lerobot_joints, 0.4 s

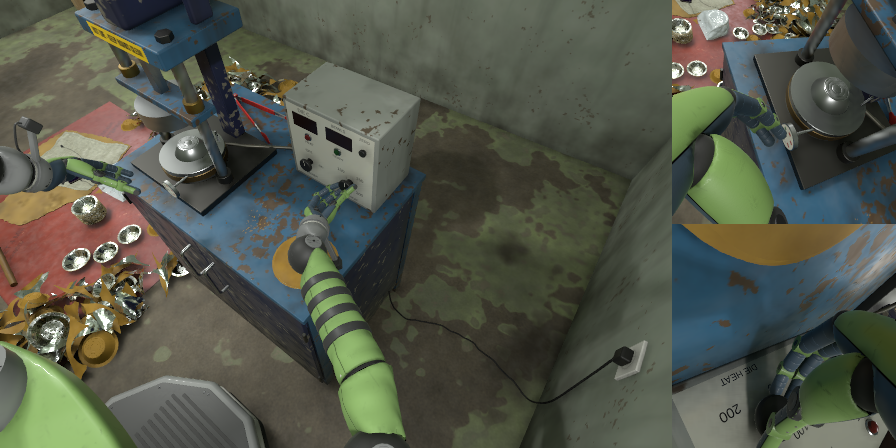R joints 38 87 66 97 17 -31 131, 832 -57 775, 100 0 0, 0 83 -56, 38, tips 15 14 147, 24 66 144, 6 67 144. L joints -17 -2 -12 147 83 -30 6, 499 251 905, 59 -45 -67, -19 -89 42, 118, tips 15 27 141, 23 -110 144, 6 -110 144. Torso joints 341. Camera 373 -425 1459, 43 38 -82, 61 -79 -5
{"right_j1.pos": 38.4, "right_j2.pos": 87.4, "right_j3.pos": 66.1, "right_j4.pos": 97.0, "right_j5.pos": 16.8, "right_j6.pos": -30.8, "right_j7.pos": 131.0, "right_grip.pos": 32, "right_thumb_x.pos": 14.9, "right_thumb_y.pos": 14.1, "right_thumb_z.pos": 146.6, "right_index_x.pos": 23.5, "right_index_y.pos": 66.2, "right_index_z.pos": 143.9, "right_middle_x.pos": 6.0, "right_middle_y.pos": 67.2, "right_middle_z.pos": 143.7, "left_j1.pos": -16.9, "left_j2.pos": -2.2, "left_j3.pos": -11.7, "left_j4.pos": 146.7, "left_j5.pos": 83.4, "left_j6.pos": -29.7, "left_j7.pos": 5.6, "left_grip.pos": 100, "left_thumb_x.pos": 15.1, "left_thumb_y.pos": 27.5, "left_thumb_z.pos": 140.9, "left_index_x.pos": 23.2, "left_index_y.pos": -110.2, "left_index_z.pos": 143.8, "left_middle_x.pos": 6.1, "left_middle_y.pos": -110.3, "left_middle_z.pos": 143.7, "t1.pos": 341.2}

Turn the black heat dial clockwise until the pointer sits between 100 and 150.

{"right_j1.pos": 39.7, "right_j2.pos": 86.2, "right_j3.pos": 66.1, "right_j4.pos": 101.2, "right_j5.pos": 17.9, "right_j6.pos": -33.1, "right_j7.pos": 131.3, "right_grip.pos": 44, "right_thumb_x.pos": 14.9, "right_thumb_y.pos": 4.4, "right_thumb_z.pos": 146.2, "right_index_x.pos": 22.5, "right_index_y.pos": 76.9, "right_index_z.pos": 143.9, "right_middle_x.pos": 6.0, "right_middle_y.pos": 76.4, "right_middle_z.pos": 143.8, "left_j1.pos": -16.9, "left_j2.pos": -2.2, "left_j3.pos": -11.7, "left_j4.pos": 146.8, "left_j5.pos": 83.3, "left_j6.pos": -29.7, "left_j7.pos": 5.6, "left_grip.pos": 100, "left_thumb_x.pos": 15.1, "left_thumb_y.pos": 27.5, "left_thumb_z.pos": 140.9, "left_index_x.pos": 23.2, "left_index_y.pos": -110.2, "left_index_z.pos": 143.8, "left_middle_x.pos": 6.1, "left_middle_y.pos": -110.3, "left_middle_z.pos": 143.7, "t1.pos": 341.2}
